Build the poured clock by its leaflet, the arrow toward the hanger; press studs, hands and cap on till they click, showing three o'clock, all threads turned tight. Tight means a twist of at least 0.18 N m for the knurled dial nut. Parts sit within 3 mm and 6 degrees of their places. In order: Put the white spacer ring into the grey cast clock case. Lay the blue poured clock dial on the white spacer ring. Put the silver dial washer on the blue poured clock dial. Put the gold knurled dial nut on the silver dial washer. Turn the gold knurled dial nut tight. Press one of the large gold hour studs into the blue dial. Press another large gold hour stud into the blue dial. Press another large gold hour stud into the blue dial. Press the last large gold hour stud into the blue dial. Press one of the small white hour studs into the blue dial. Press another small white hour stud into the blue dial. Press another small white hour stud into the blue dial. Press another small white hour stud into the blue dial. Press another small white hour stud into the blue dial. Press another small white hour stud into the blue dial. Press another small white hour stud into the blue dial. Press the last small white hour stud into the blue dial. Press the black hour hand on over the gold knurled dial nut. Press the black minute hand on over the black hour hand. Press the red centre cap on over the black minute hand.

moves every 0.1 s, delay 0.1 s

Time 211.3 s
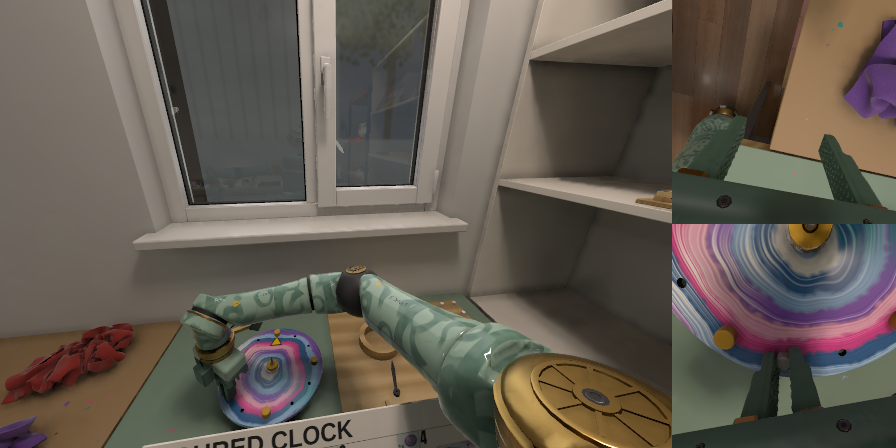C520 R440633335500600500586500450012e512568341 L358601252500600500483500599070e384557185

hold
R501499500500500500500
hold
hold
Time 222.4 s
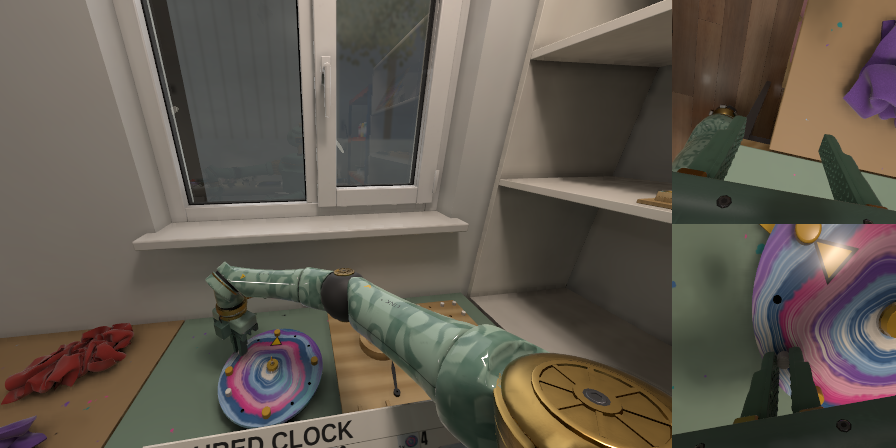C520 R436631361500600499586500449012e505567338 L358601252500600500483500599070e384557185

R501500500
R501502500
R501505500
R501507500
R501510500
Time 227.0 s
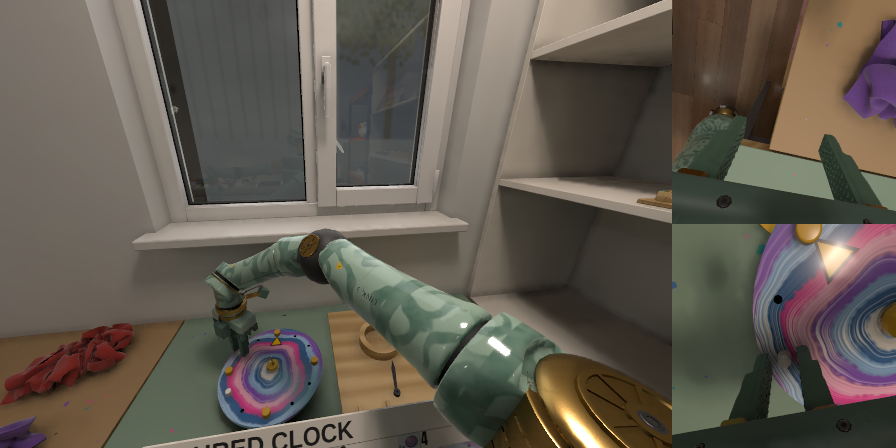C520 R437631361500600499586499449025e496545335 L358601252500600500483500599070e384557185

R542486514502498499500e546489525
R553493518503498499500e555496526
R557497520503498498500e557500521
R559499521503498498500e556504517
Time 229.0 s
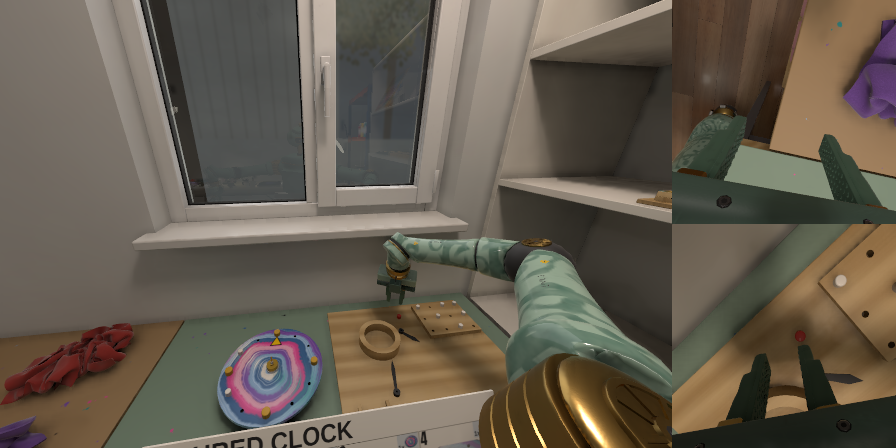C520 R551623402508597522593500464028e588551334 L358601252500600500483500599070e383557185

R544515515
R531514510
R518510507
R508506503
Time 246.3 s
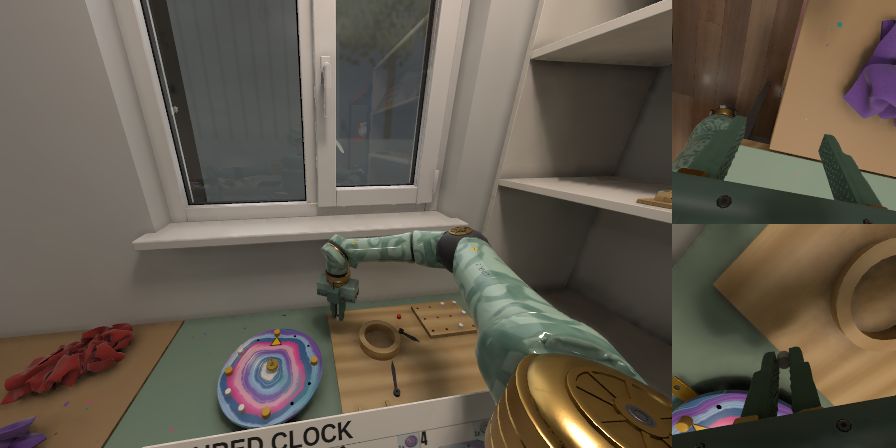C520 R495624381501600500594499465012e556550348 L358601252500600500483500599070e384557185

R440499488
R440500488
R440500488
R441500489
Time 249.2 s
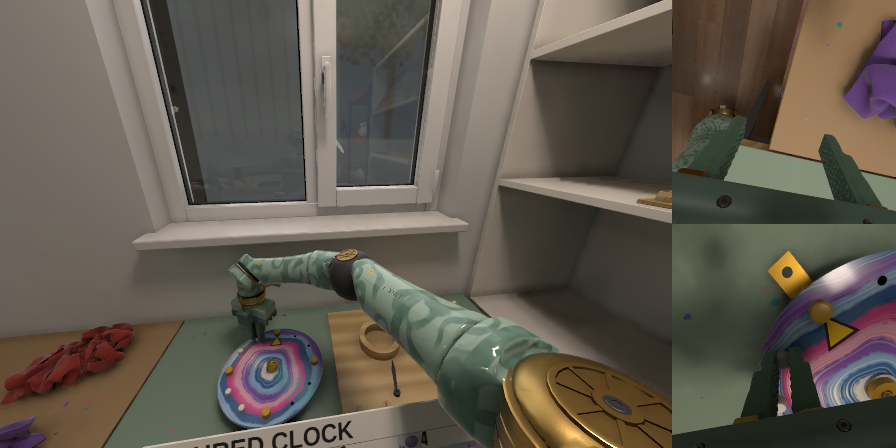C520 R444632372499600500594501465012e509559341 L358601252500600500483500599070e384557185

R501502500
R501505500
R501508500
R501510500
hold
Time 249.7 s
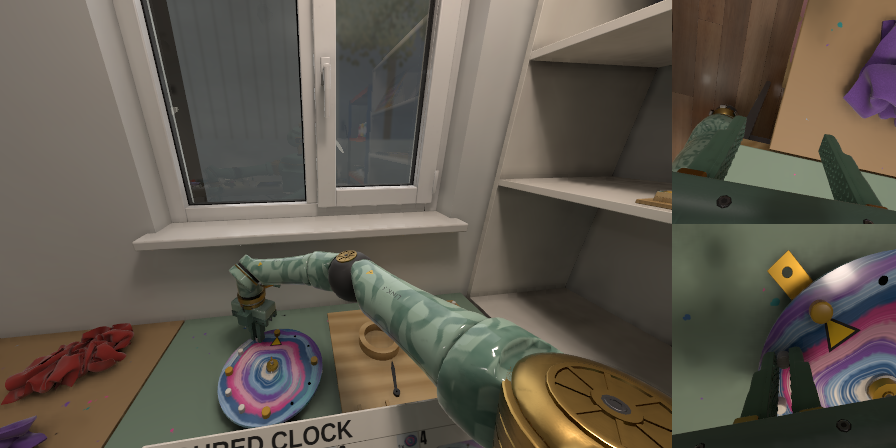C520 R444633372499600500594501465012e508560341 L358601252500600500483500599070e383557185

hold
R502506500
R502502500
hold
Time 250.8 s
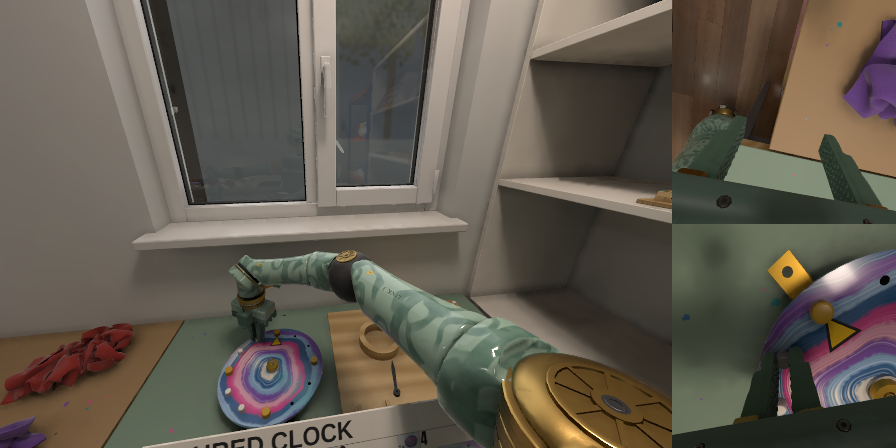C520 R444633372499600500594501465012e508560341 L358601252500600500483500599070e384557185

hold
hold
hold
hold
R500499500500500500513
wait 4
R501494499
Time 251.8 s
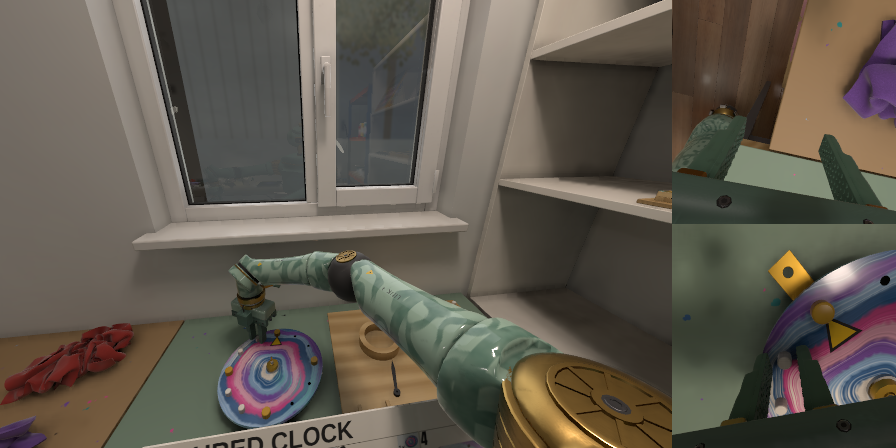C520 R444632372499600500594501465025e508560341 L358601252500600500483500599070e384557185

R502486500
R510478501
R521473502
R535475503
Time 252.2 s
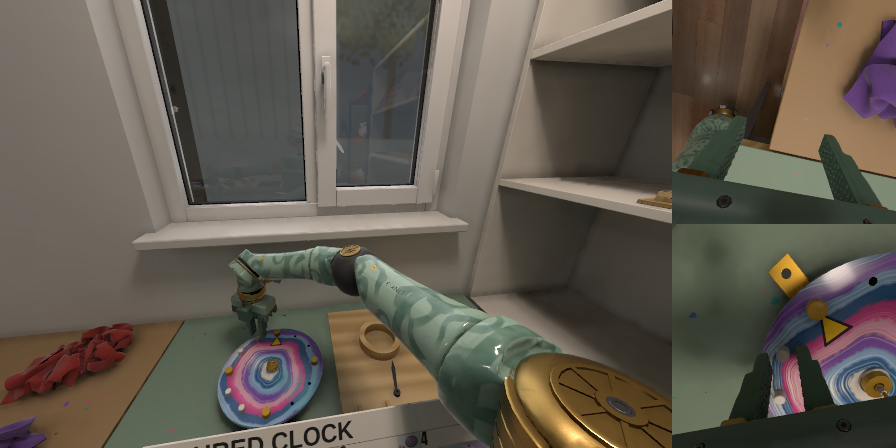C520 R446627372499600500594501465025e511556343 L358601252500600500483500599070e384557185

R546481504
R553489505499500499500
R555495506
R553499505
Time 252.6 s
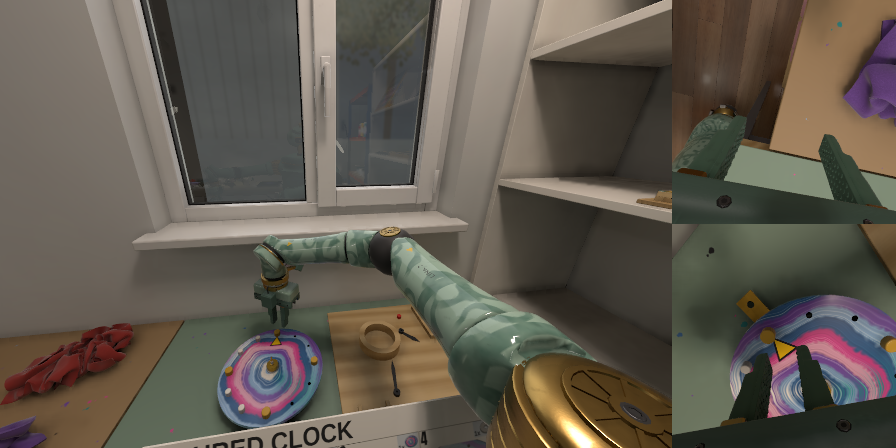C520 R466619374499600500594501465025e536550349 L358601252500600500483500599070e384557185

R548500504
R539500503
R529500502
R517500501
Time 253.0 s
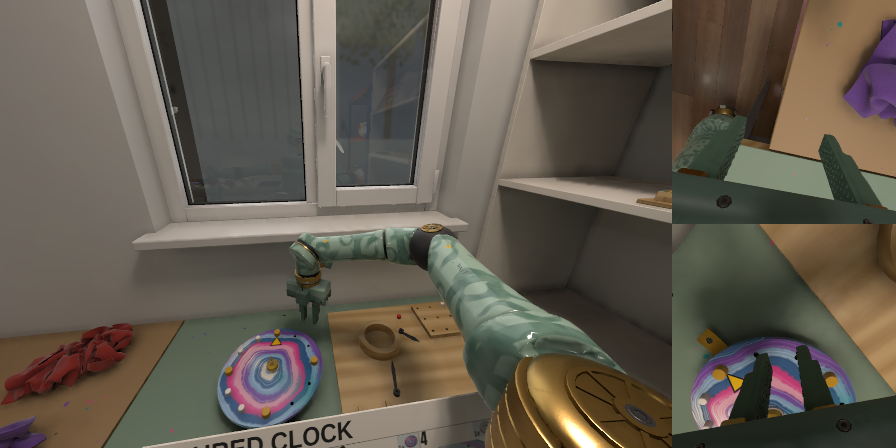C520 R485619376499600500594501465025e552549349 L358601252500600500483500599070e383557185

hold
hold
hold
R501499500
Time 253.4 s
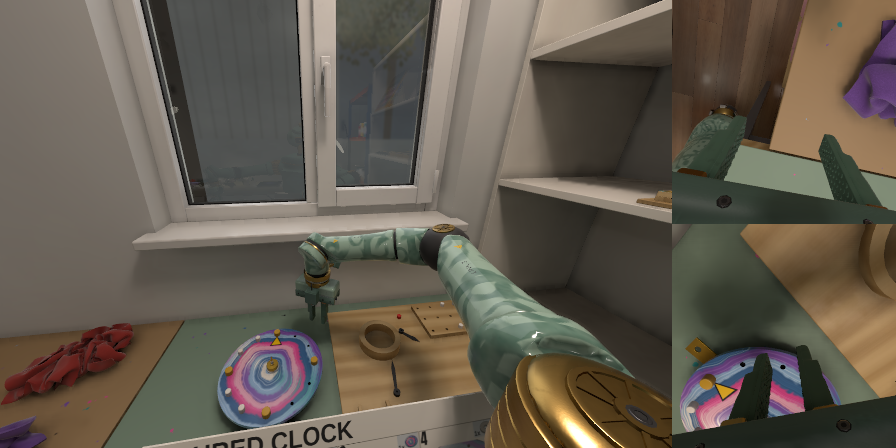C520 R487619376500600500594500465025e553549349 L358601252500600500483500599070e384557185

B499499500
B494494500
B487485499
B479476499
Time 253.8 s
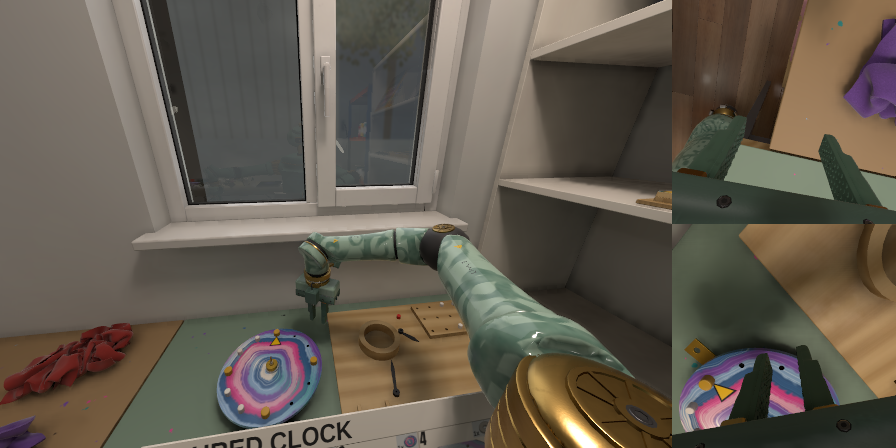C520 R488619376500600500594500465025e556549349 L358601252500600500483500599070e386557185

B474472499
B474471499
B478475500
B484482500
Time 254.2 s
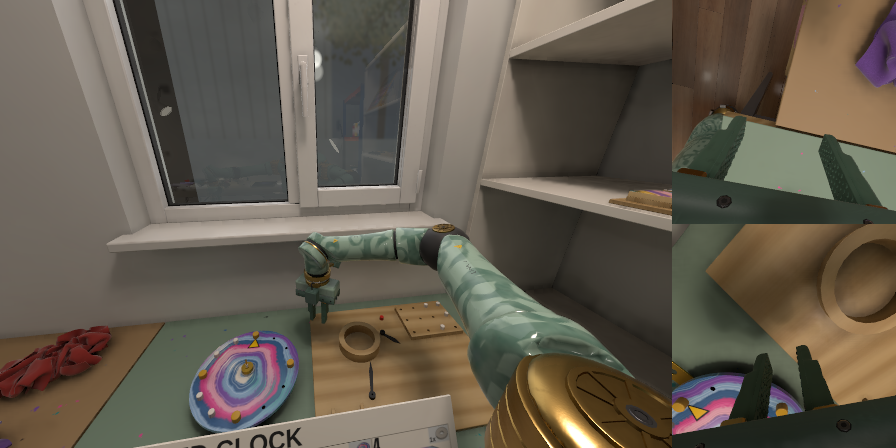C520 R487619376500600500594500465025e553549349 L358600252500600500483500599070e383557185

hold
hold
hold
hold
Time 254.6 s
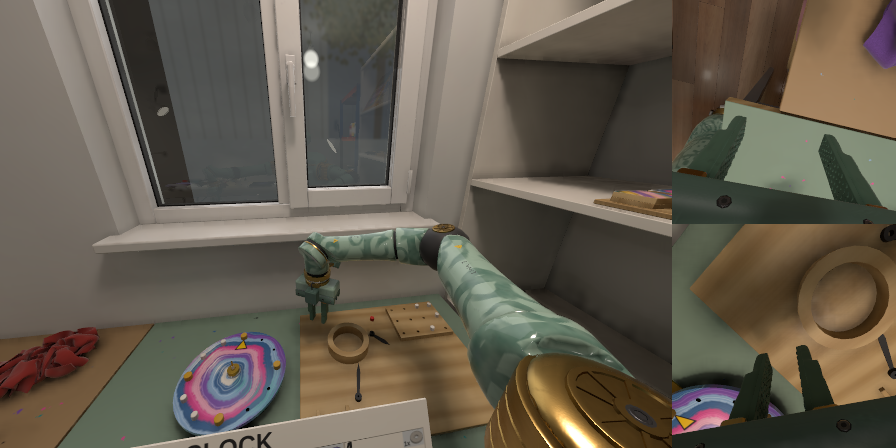C520 R487619376500600500594500465025e553549349 L358601252500600500483500599070e383557185

hold
hold
hold
R512500501
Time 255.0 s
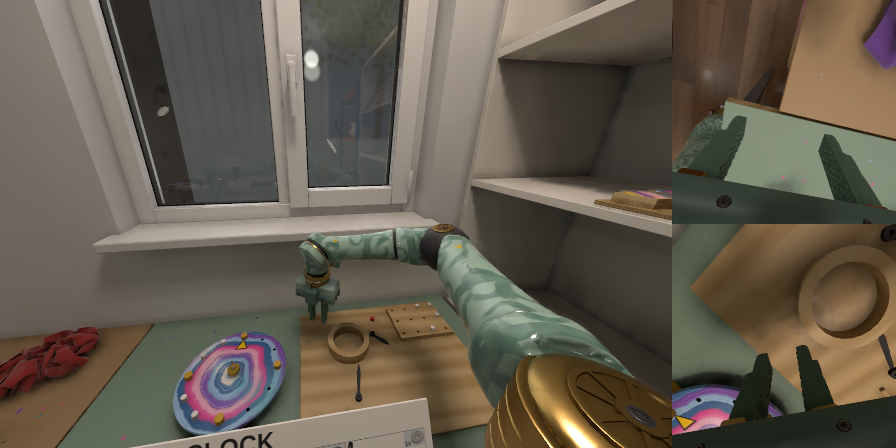C520 R487619376500600500594500465025e553549349 L358601252500600500483500599070e383557185

R526501502
R542502504
R553502505
R560502506
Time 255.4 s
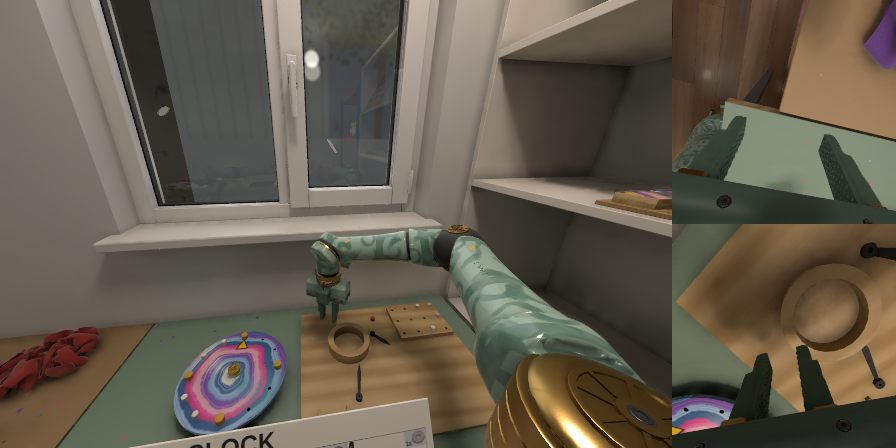C520 R500620377500600500594500465025e567550345 L358601252500600500483500599070e384557185

R562503506500500500503
R563503506
R563503506
R562503506500500499500
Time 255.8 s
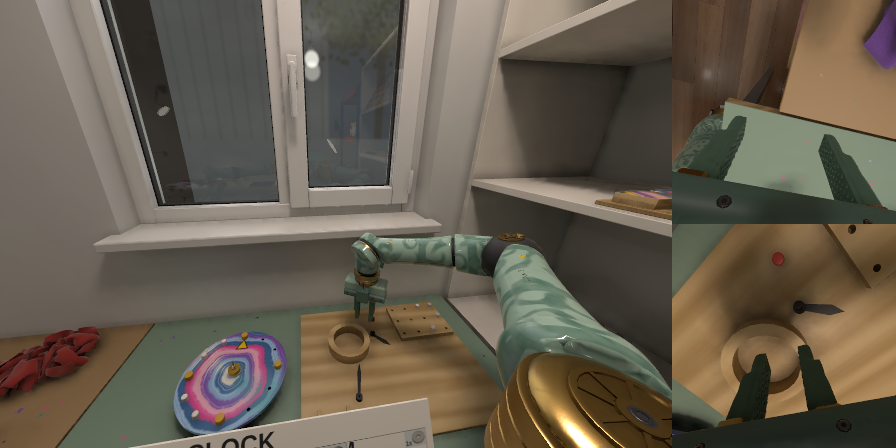C520 R523621380499600500594501465028e582551338 L358601252500600500483500599070e383557185

R562504506
R563504506
R563506506
R557511506e518504482
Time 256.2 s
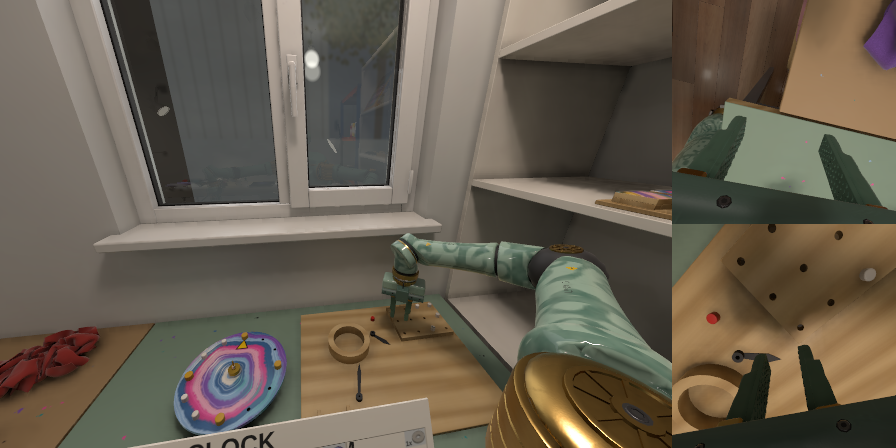C520 R550623382499600500594501465028e595551328 L358601252500600500483500599070e384557185

R550516505e513505487
R538516504
R525513502
R512508500
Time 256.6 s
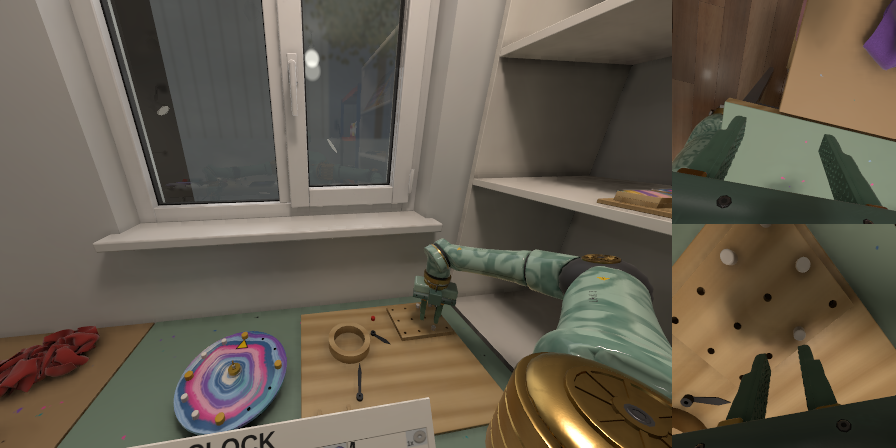C520 R572629385499600499594501465028e601552322 L358600251500600500483500599070e383557184

hold
hold
hold
hold
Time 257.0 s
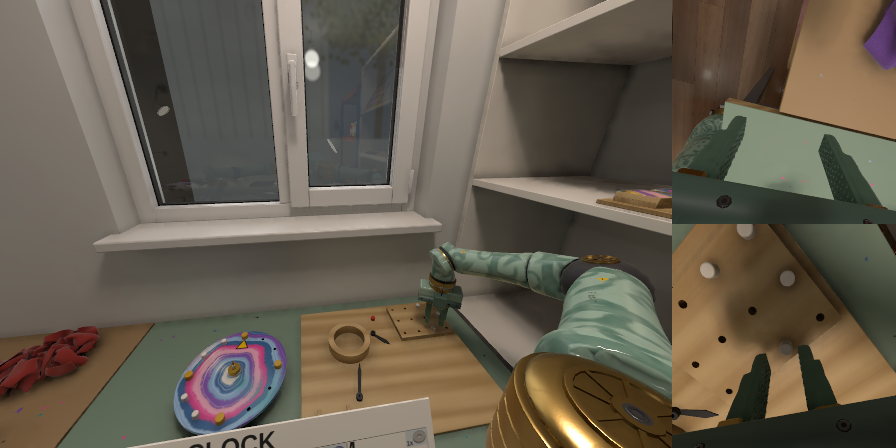C520 R574630385499600499594500465028e601552322 L358600251500600500483500599070e383557185

hold
R501506500500500499500
R502511500
R502513500
R501512499501500500500
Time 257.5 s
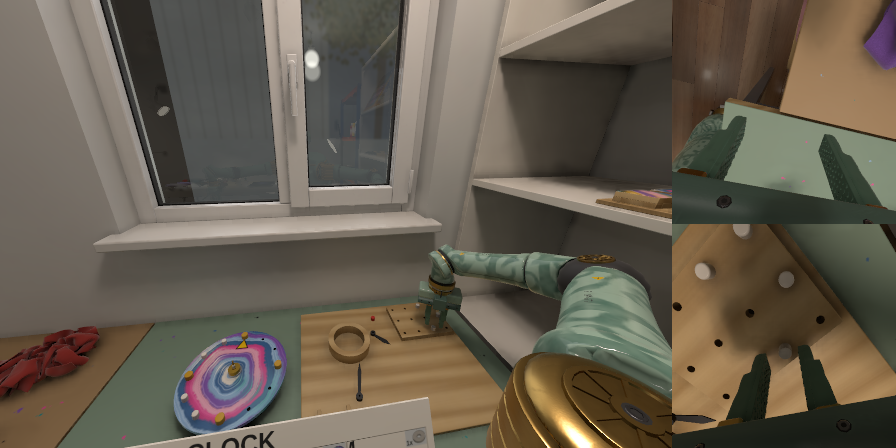C520 R574633385500600499594500465028e601552323 L358600251500600500483500599070e383557185

R500507499
hold
hold
R501499500500500500479
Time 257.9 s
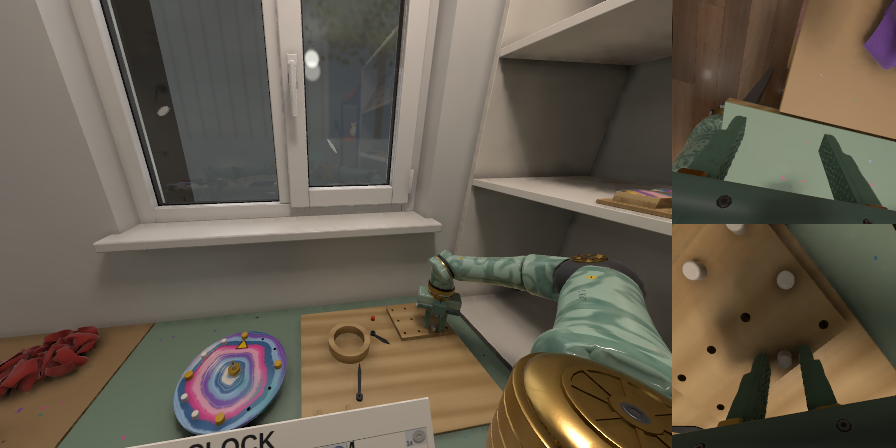C520 R574636385500600500594500465028e600552323 L358600251500600500483500599070e384557185

hold
hold
hold
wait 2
R500489500
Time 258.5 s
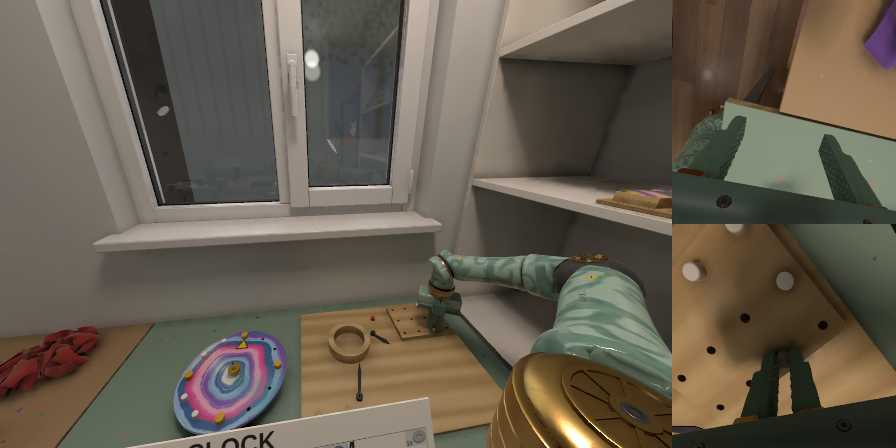C520 R575636385500600500594500465012e600552323 L358600251500600500483500599070e383557185

R498478499
R489473494
R476473488e505500495
R462480482499500500500e501501499
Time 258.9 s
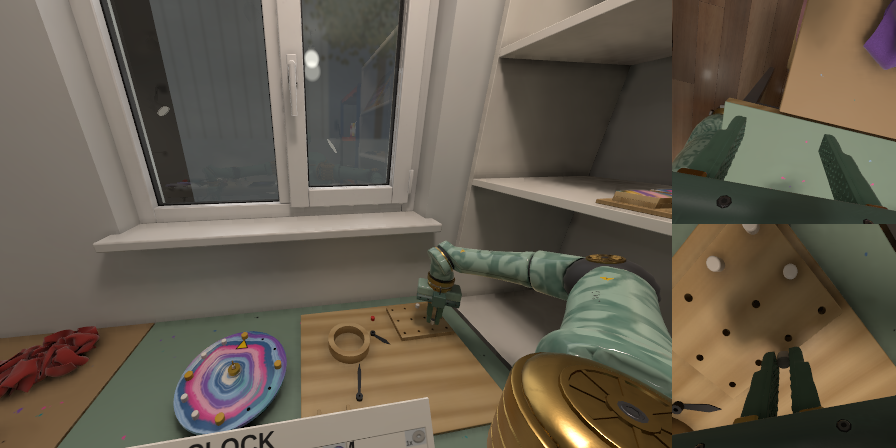C520 R571627383500600500594500465012e602551321 L358600251500600500483500599070e383557185

R451489477e496501505
R446496474
R446499474499500501500
R446500474
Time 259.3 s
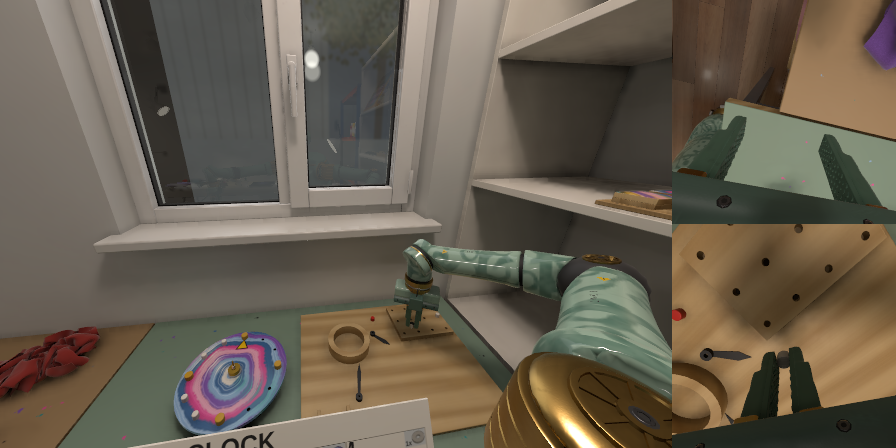C520 R548623373501600500594499465012e600552324 L358601252500600500483500599070e384557185

R446500474
R446500474
R446500474
R446500474
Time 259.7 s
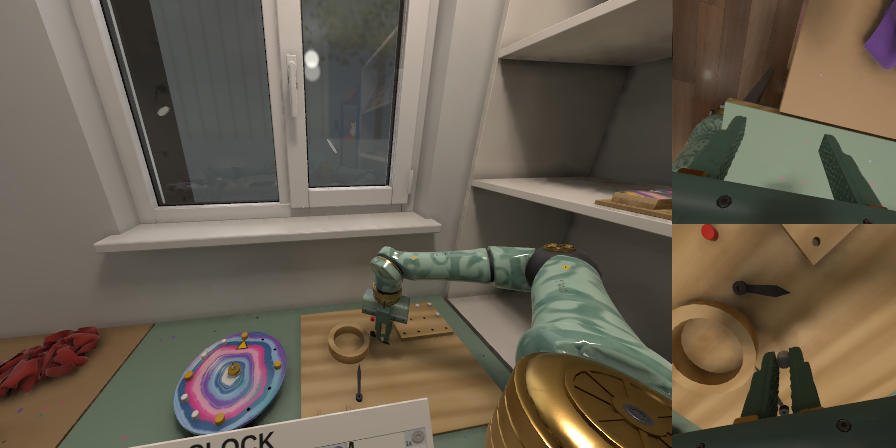C520 R525623362501600500594499465012e590551333 L358601252500600500483500599070e383557185

R446499474
R446499474e458497524
R446500473e455496522
R447499474e452498519
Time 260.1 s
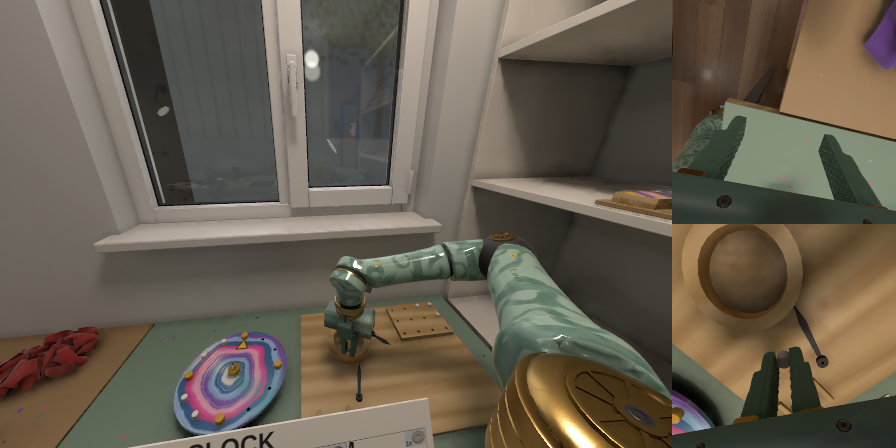C520 R502623351501600500594499465012e572550343 L358601252500600500483500599070e384557185

R447500474499500501500e450499516
R447500475
R447499475
R447500474
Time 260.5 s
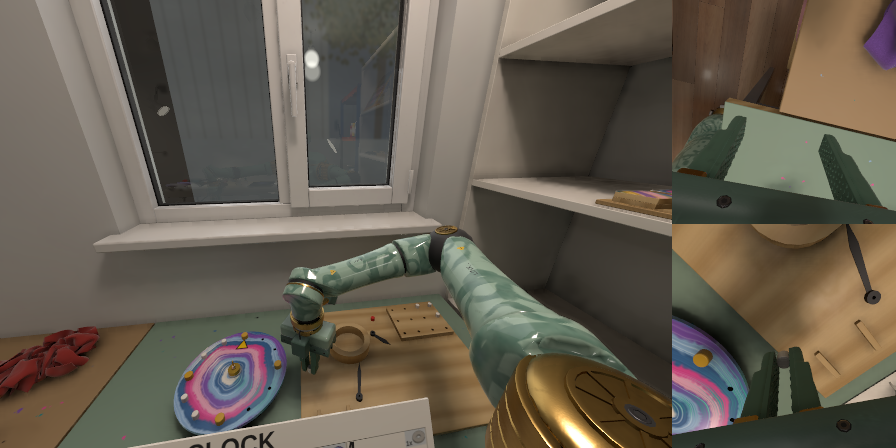C520 R483623341501600500593499464012e555550348 L358600252500600500483500599070e384557185

R447501474
R450503476
R457506479
R468506485
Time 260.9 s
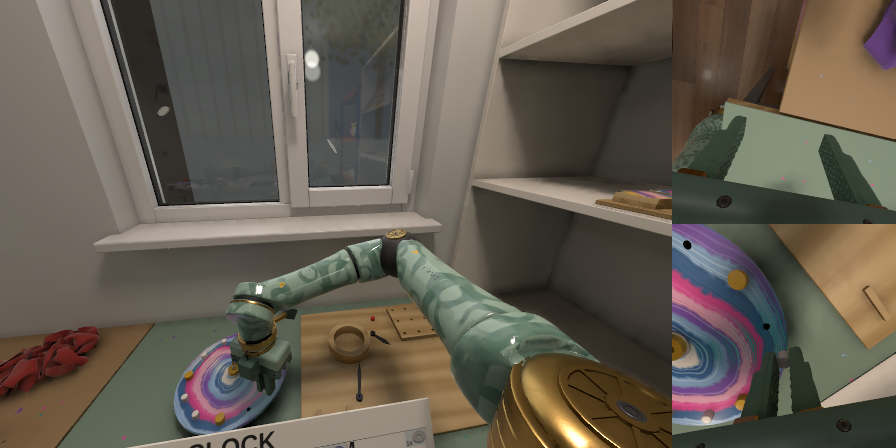C520 R461624331501600500593499464012e532552349 L358601252500600500483500599070e384557185

R479505490
R490503496
R497501499
hold
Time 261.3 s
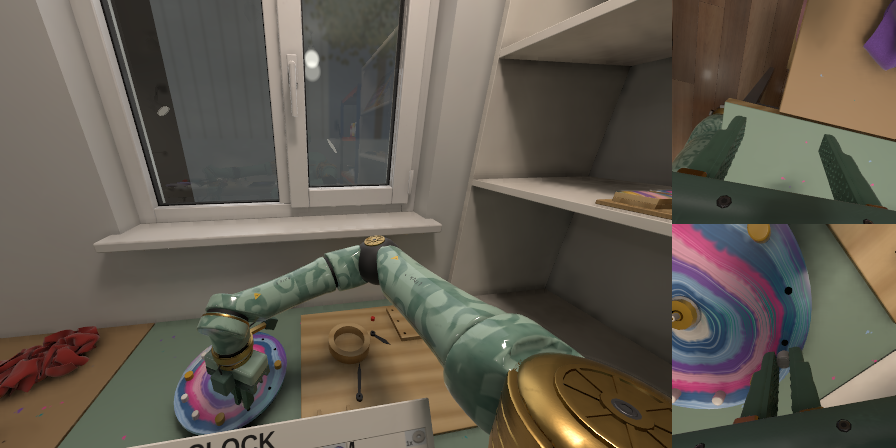C520 R453626327500600500593500464012e521554346 L358600252500600500483500599070e384557185

hold
R502503501
R503507502501500500500
R503509502
R502508501
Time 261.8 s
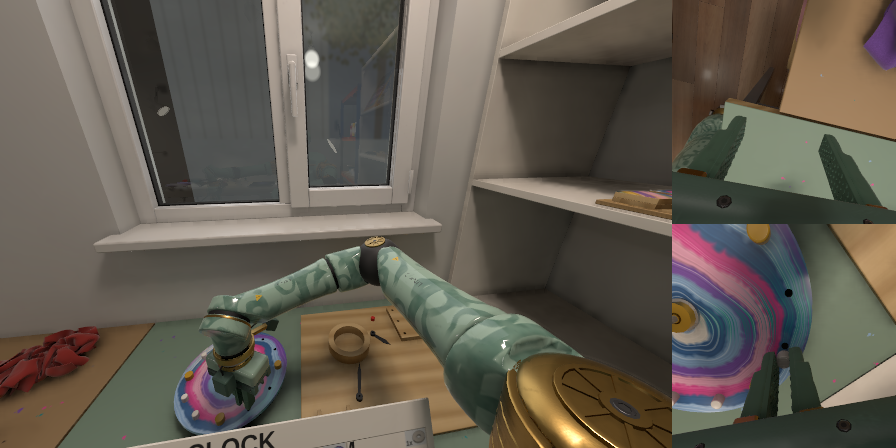C520 R454628328500600501594500465012e521556346 L358600252500600500483500599070e384557185

R501507500
R501505499
hold
R500501500
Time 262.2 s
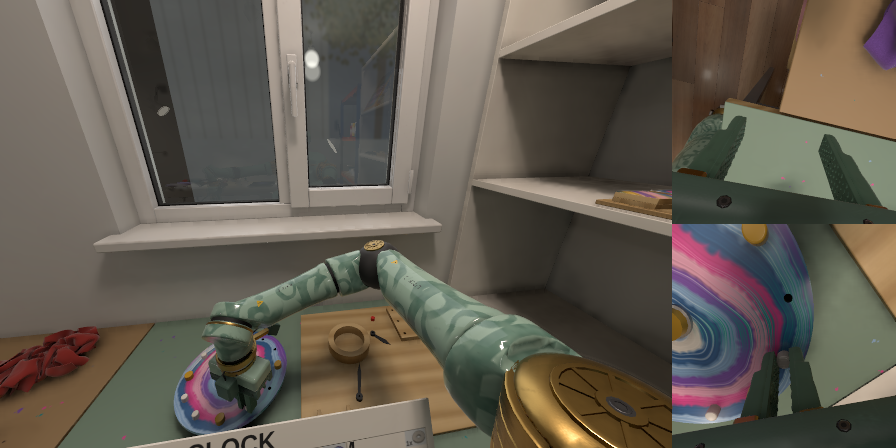C520 R454631328500600501593500464012e521557346 L358600252500600500483500599070e384557185

R500500500
hold
hold
R500503500
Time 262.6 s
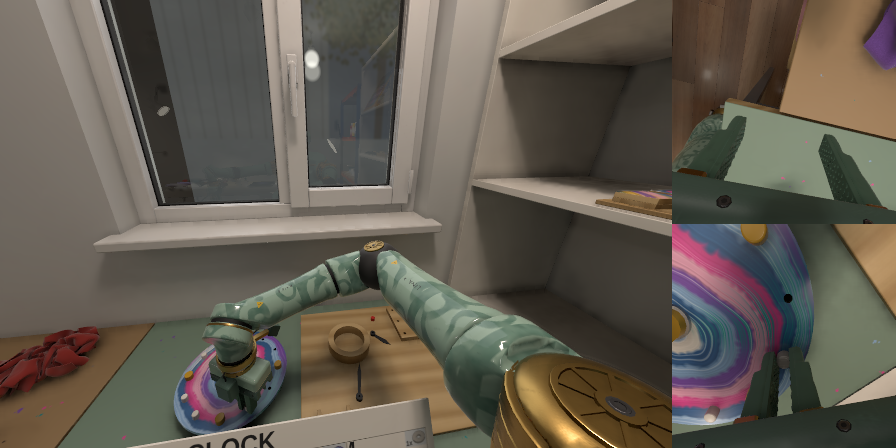C520 R454631328500600501593500465012e521557346 L358600252500600500483500599070e384557185

R501506500
R501507500
R501510500
R501510500
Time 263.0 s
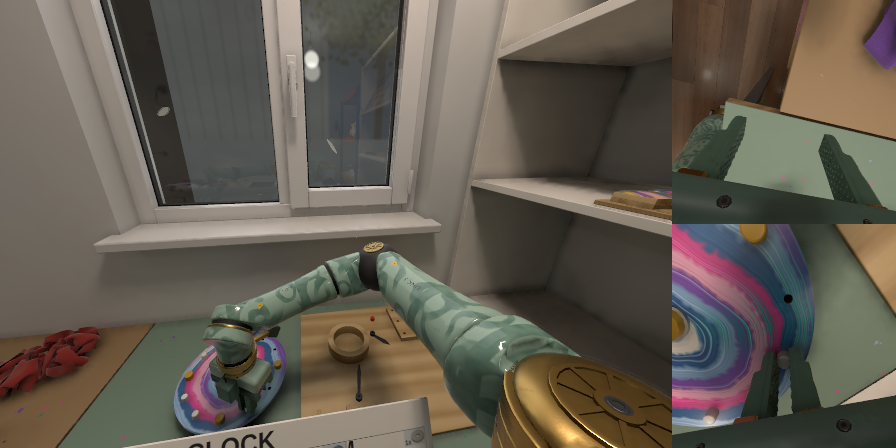C520 R454633328500600501593501464012e521558347 L358601252500600500483500599070e383557185

hold
R501504500
R501501500
R501500500
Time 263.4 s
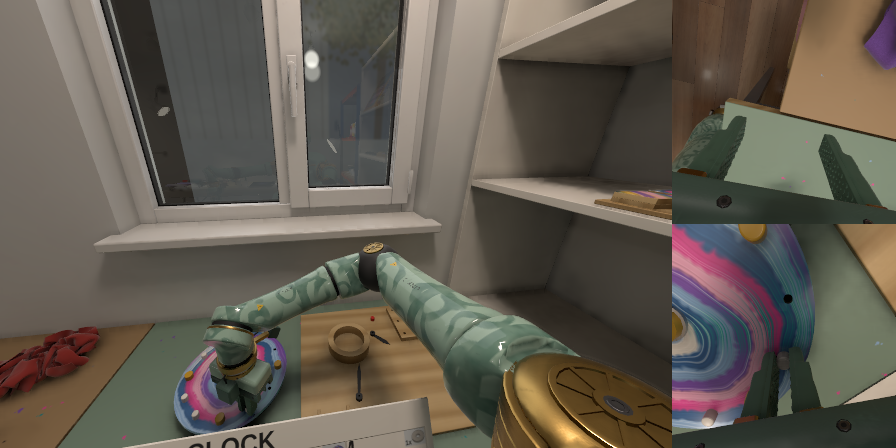C520 R454633328500600501594500465012e521558346 L358601252500600500483500599070e383557185

hold
hold
R501500500500500500513
hold
R500500500
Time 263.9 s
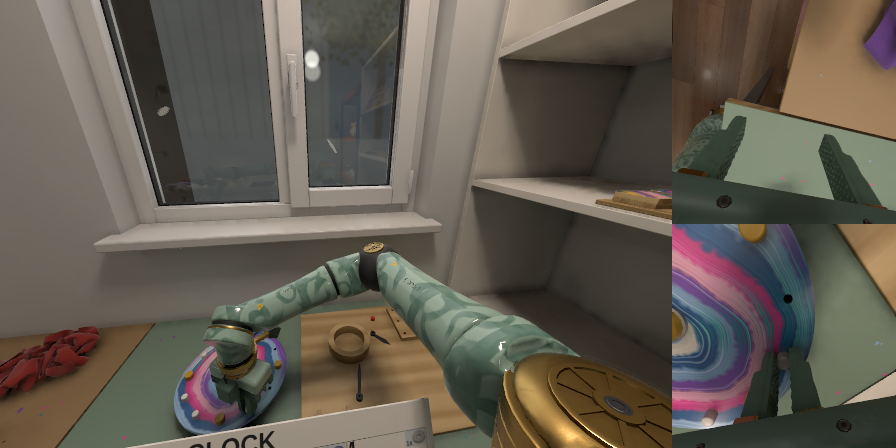C520 R454633328500600500593500464025e522558346 L358600252500600500483500599070e384557185

hold
R500493500
R501483500
R510478506
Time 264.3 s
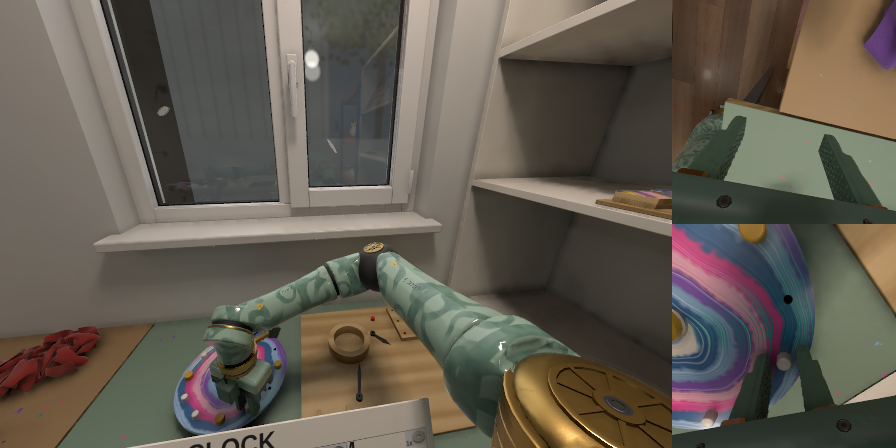C520 R454631328500600501593500464025e522556346 L358600251500600500483500599070e384557185

R526481518502500499500
R539487528503500499500e538485507
R547494533503500498500
R551498535503500498500
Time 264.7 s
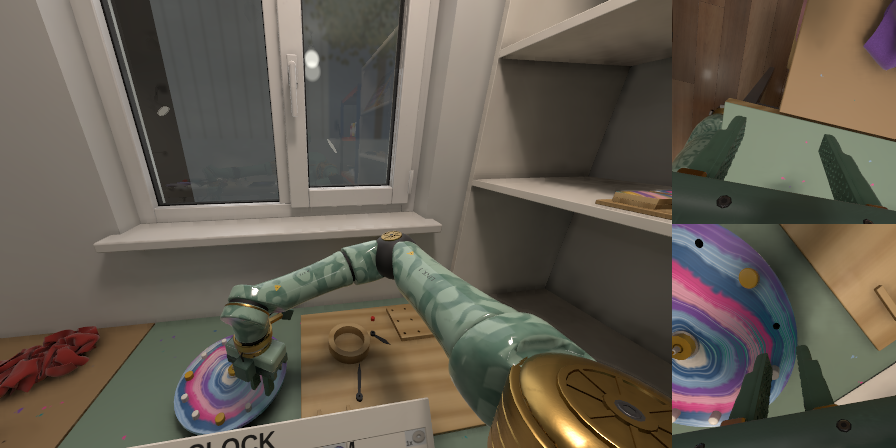C520 R466624337501600504593501465025e537551349 L358601252500600500483500599070e384557185

R552500535503500498500
R551499536503500499500
R551499536503500498500
R552499536503500498500
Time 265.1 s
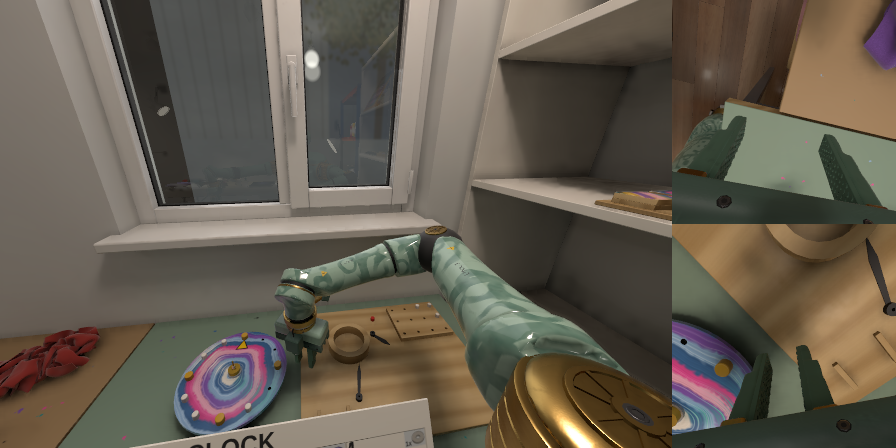C520 R485624350502600507594500465025e553550348 L358601252500600500483500599070e384557185

R551499535504500498500
R551499536504500498500
R551499536504500498500
R552499536504500498503
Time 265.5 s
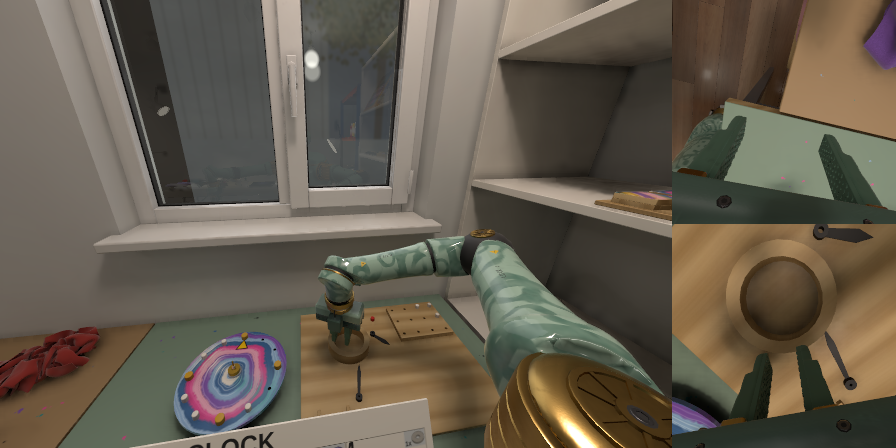C520 R506624365504599511594500465025e572550343 L358601252500600500483500599070e383557185

R551499536504500499500
R551499535504500499500
R551499535504501498500
R551499535503501498500
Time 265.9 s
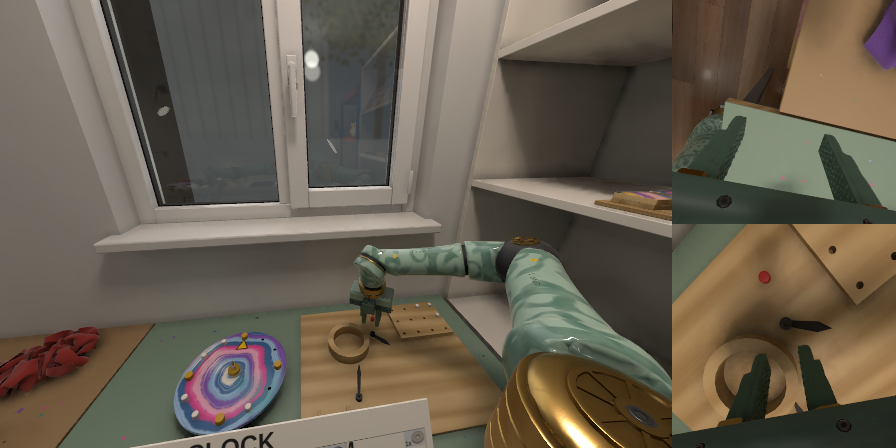C520 R528624380506598516594501465028e586551336 L358601252500600500483500599070e383557185

R551499536503500498500
R551499535504500498500
R551500535504500498500
R548504534504500499500
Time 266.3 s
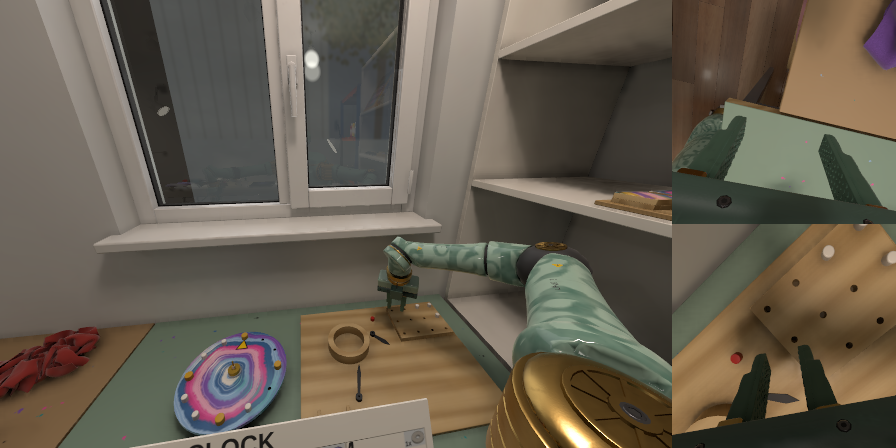C520 R552624397508597521593500464028e592551331 L358601252500600500483500599070e383557185

R543511531503500499500
R535515524
R523514516
R512509509
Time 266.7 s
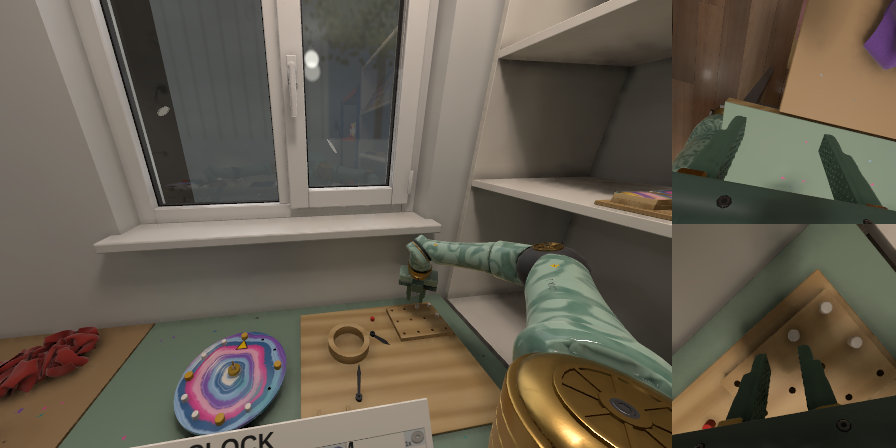C520 R568628408509597523593500464028e590552332 L358601252500600500483500599070e383557185

R504503504
R501500501501500500500
hold
hold
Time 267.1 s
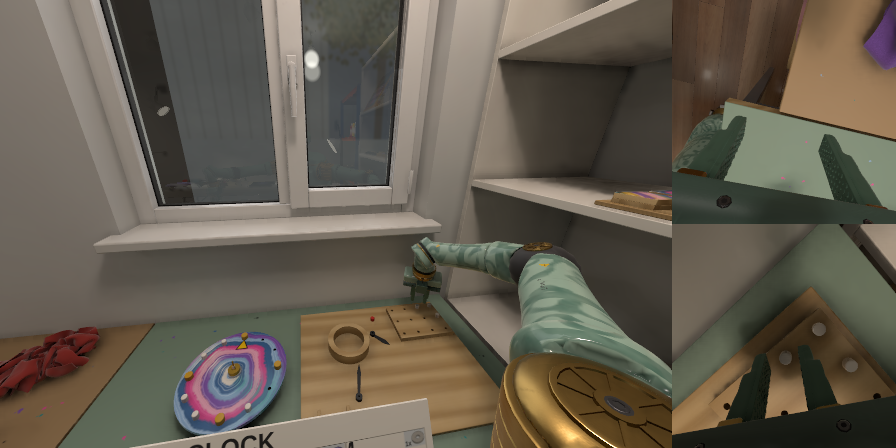C520 R571631411509597524594500465028e589552333 L358601252500600500483500599070e383557185

R499507499
R499513499
R499514500
R500512500
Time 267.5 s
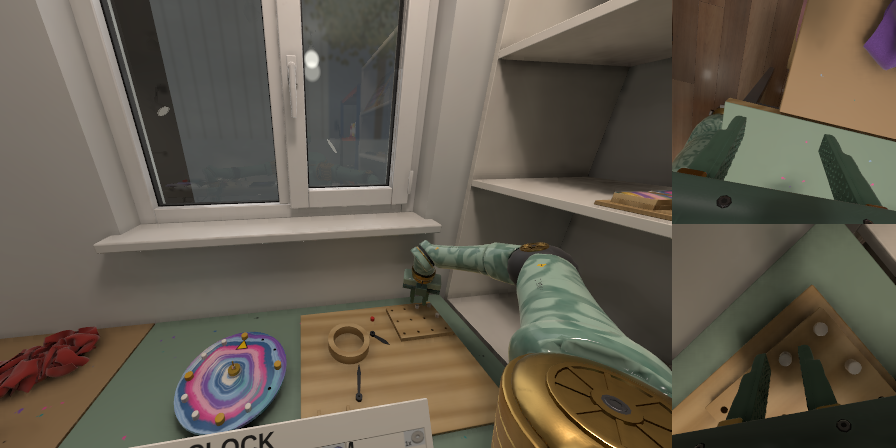C520 R571634411509597524594500465028e587553335 L358601252500600500483500599070e383557185

R500507499
hold
hold
R500500500500500500479
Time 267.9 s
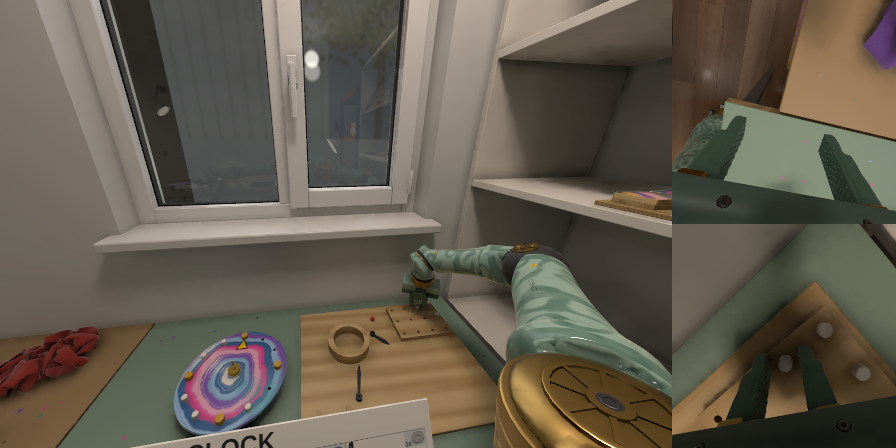C520 R571637411509597524593500464028e587553335 L358601252500600500483500599070e383557185

hold
hold
hold
hold
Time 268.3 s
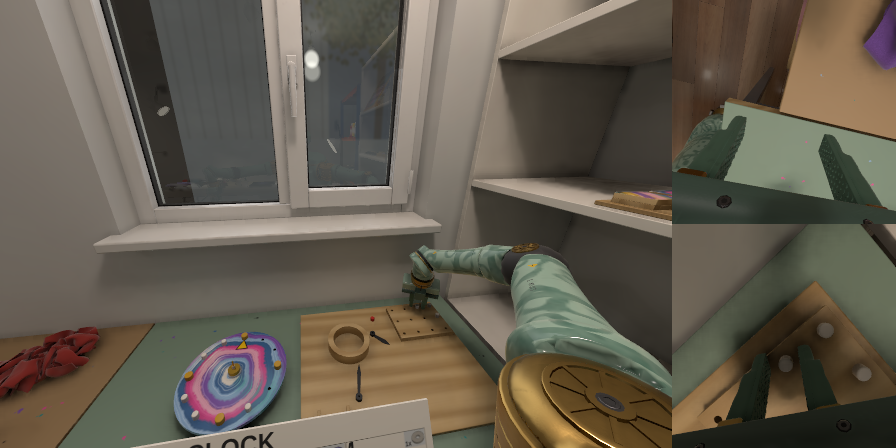C520 R571637411509597524593500465012e587553335 L358601252500600500483500599070e383557185

hold
hold
hold
R500488500
R498476499
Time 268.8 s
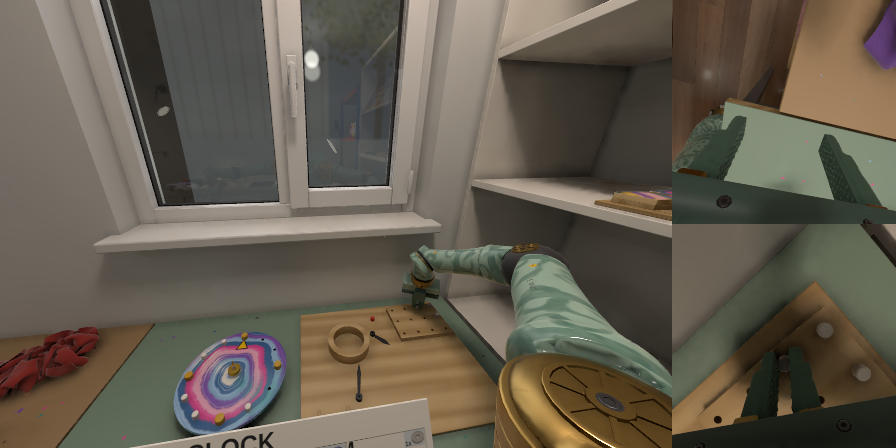C520 R571637411509597524593500465012e587553335 L358601252500600500483500599070e383557185

R486471495
R472472490500499500500
R456480486500498500500
R446490483499497500500
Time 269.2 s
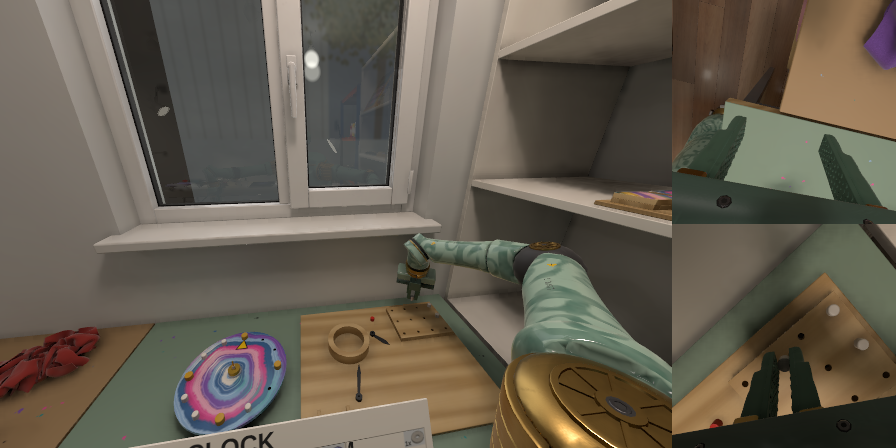C520 R563625408509596525594500465012e590552333 L358601252500600500483500599070e383557185

R441497482499497500500
R440499481499498500500
R440500481500498500500
R440500481500497501500
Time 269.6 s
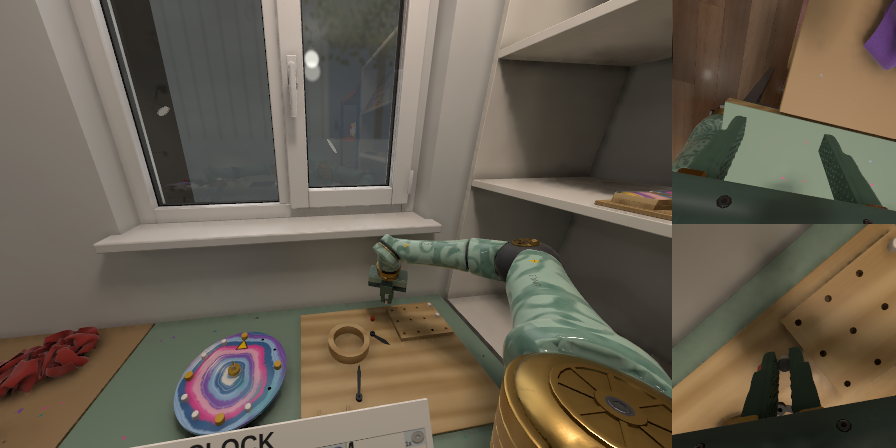C520 R534623400509596525595499469012e582552338 L358601252500600500483500599070e383557185

R441500480499497501500e471499515
R441500481499497500500e465498516
R441499481500497500500e462499515
R441500481500497500500
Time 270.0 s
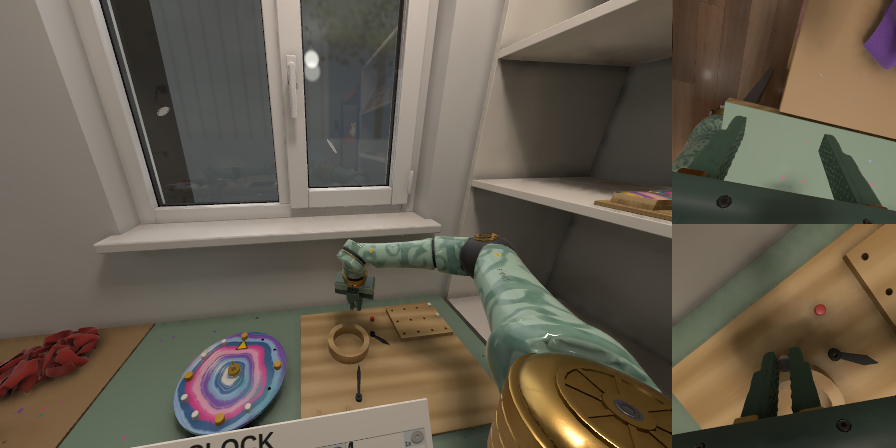C520 R509624391507597525596499473012e567552345 L358601252500600500483500599070e384557185

R441500481500497501500
R442500481500497501500
R441499481
R441499481500498500500
